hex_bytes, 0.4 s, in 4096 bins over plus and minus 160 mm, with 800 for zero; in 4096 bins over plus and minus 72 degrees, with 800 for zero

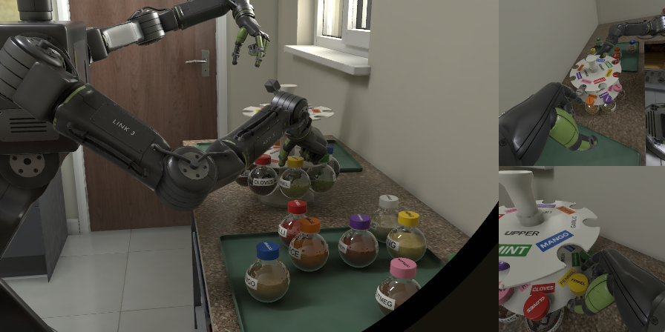R 114 350 1208, -27 82 50, 88 0 48, 42, tips 15 8 124, 15 86 126, 6 44 68, -10 43 59, -22 39 53. L -8 149 1540, -22 94 -26, -76 0 65, 48, tips 15 -4 124, 15 -89 126, 7 -43 74, -10 -40 66, -22 -39 59. Base. Camera 489, 0 29 96, 100 0 0

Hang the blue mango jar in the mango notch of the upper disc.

7F67FA7E380080080085D7FF80C8018008008008007FF82E8017E58397FB80281F800800800800800800816800800800800800800800800800800800800800800800800800800
